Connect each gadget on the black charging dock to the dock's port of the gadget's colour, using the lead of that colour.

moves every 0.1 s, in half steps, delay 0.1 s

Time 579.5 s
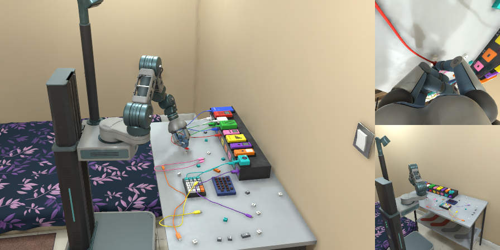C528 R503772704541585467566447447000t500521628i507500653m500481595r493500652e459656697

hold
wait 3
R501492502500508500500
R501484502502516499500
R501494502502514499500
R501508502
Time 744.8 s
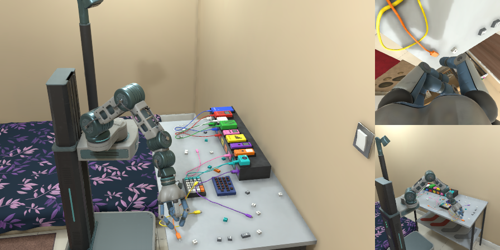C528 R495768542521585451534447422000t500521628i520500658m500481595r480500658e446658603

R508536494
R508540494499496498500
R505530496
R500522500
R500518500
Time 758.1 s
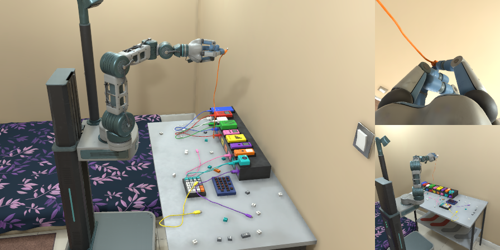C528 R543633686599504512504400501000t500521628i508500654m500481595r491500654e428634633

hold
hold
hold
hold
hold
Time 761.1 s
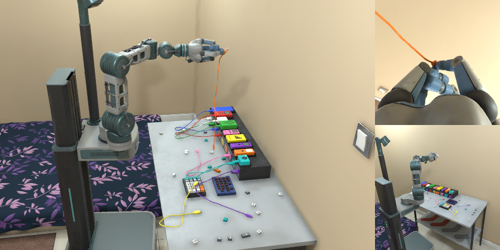C528 R543633686599504512504400501000t500521628i508500654m500481595r491500654e428634633

hold
hold
hold
hold
hold
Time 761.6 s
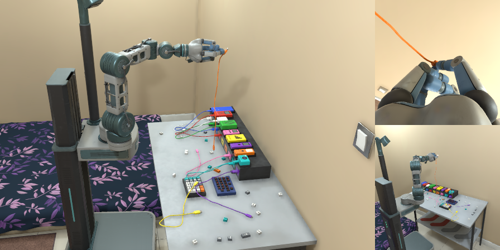C528 R543633686599504512504400501000t500521628i508500654m500481595r491500654e428634633

hold
hold
hold
hold
hold
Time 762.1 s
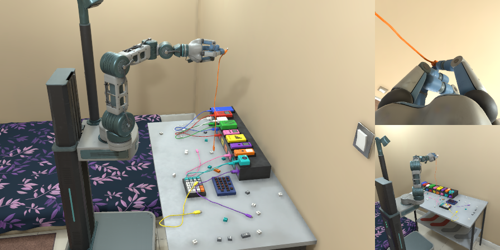C528 R543633686599504512504400501000t500521628i508500654m500481595r491500654e428634633

hold
hold
hold
hold
hold
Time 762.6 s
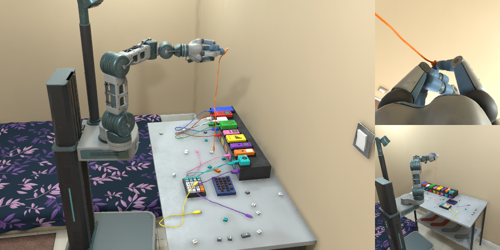C528 R543633686599504512504400501000t500521628i508500654m500481595r491500654e428634633

hold
hold
hold
hold
hold
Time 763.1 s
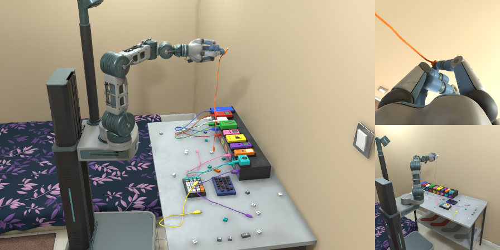C528 R543633686599504512504400501000t500521628i508500654m500481595r491500654e428634633

hold
hold
hold
R499512498501500502500
R496526495500500504500
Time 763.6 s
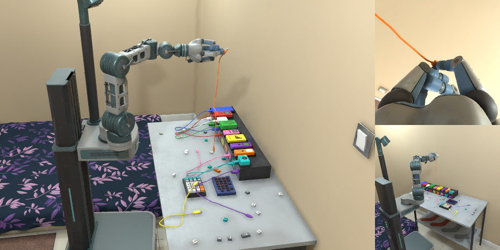C528 R543633686599504512504400501000t500521628i508500654m500481595r491500654e428634633

R495530494499500507500
R496530495500500509500
R496530495500500509500
R496532495499502507500
R493530494497502508500
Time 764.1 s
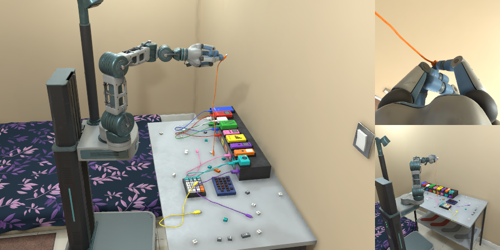C528 R542642685599510512510401501000t500521628i508500654m500481595r491500654e427634632

R491532495499500512500
R486540493498500516500
R481548491496500521500
R479552492496500526500e498500486
R477554493497500528500
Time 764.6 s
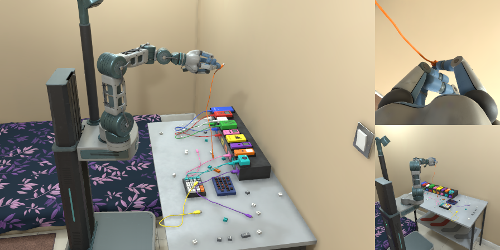C528 R538653683596524511524403504000t500521628i508500654m500481595r491500654e425634630

R477556493497500528500
R473558494498500529500
R468568497496500535500
R464578499494498540500
R461584502495498542500
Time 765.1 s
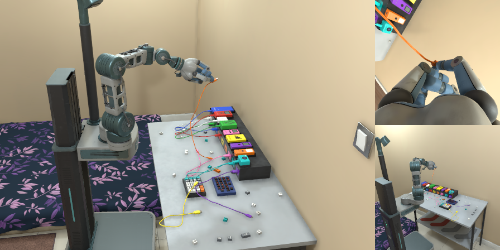C528 R531670681586550510550414506000t500521628i508500654m500481595r491500654e425634629

R460584503496500544500
R460586503494500545500
R462588504494498545500
R469590505495498546500
R475592509494500545500
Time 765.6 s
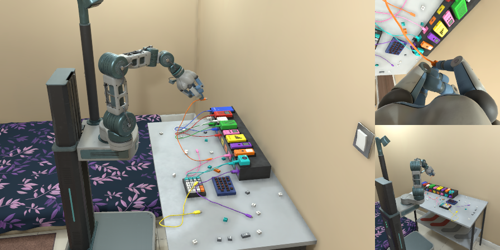C528 R519694682560580507579440511000t500521628i508500654m500481595r491500654e429634633

R482596513496500530500
R484598514498498516500
R490598516501496502500
R496598520502496495500
R502600523501498493500e527512540
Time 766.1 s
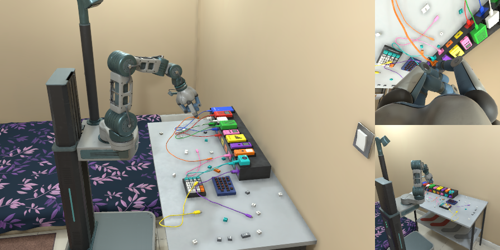C528 R515721686544589506589455513000t500521628i508500654m500481595r491500654e437635640

R507598525501498493500
R513598525502496490500
R520596524502496490500
R529594524503498492500
R537592527
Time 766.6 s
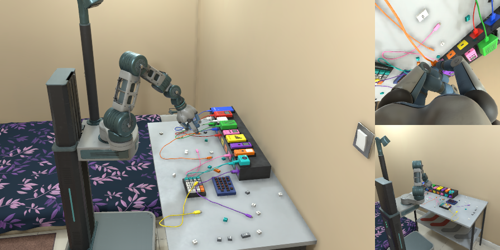C528 R518747692550587507585450515000t500521628i508500654m500481595r491500654e450641656

R545586526502498495500
R547576522
R539558518
R528538514e527532521
R517518508
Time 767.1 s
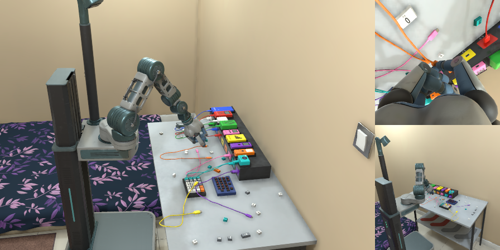C528 R529767698551585508584448515000t500521628i508500654m500481595r491500654e464653668

hold
hold
hold
hold
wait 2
R504500485501502497500
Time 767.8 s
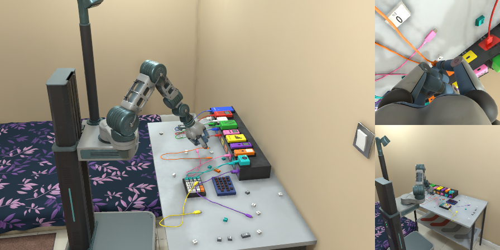C528 R530768698552585509584447515000t500521628i508500654m500481595r491500654e465654668

R508500470
R511500460500502496500
R511500460500500496500
R511500466
R508500474501502497500
